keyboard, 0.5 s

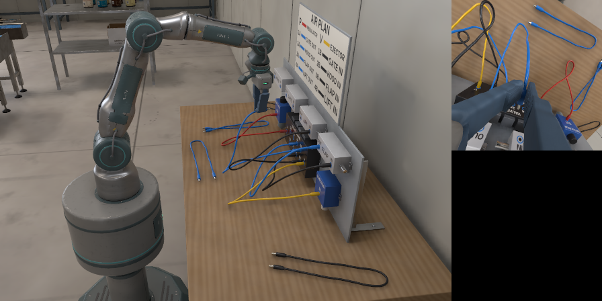R 113 614 1358, 1 100 5, -27 -4 96, 8. Base. Camera 1663, -1 50 87, 100 1 0

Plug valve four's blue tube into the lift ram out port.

> d67 f7 s37 k2 e7 l1 x2
